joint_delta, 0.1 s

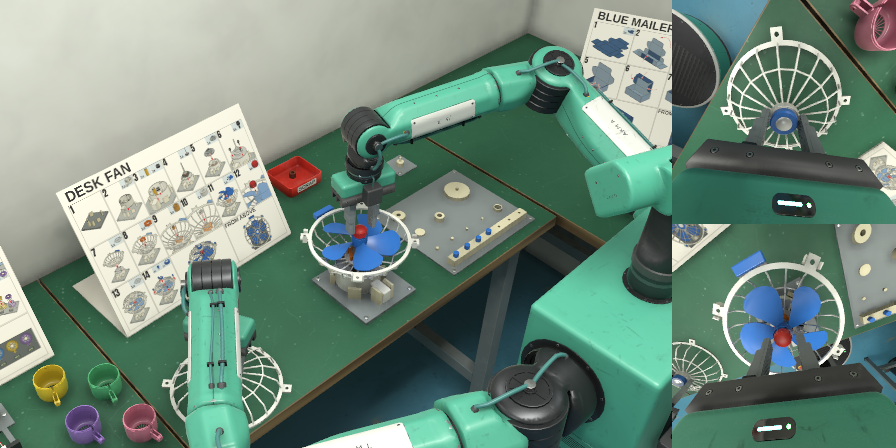R joints 111 10 -102 84 -68 84 87, 584 48 157, 0 1 -100, -28 -96 -1, 36. L joints 88 67 -85 104 90 -92 -25, 556 407 56, 0 -1 -100, 88 47 0, 41. Torso joints 494. Base. Camera -219 899 1168, 54 -53 -65, -69 -72 1

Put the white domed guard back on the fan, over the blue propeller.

R512528512523506517459486 L501500501500501499500490 B500500500
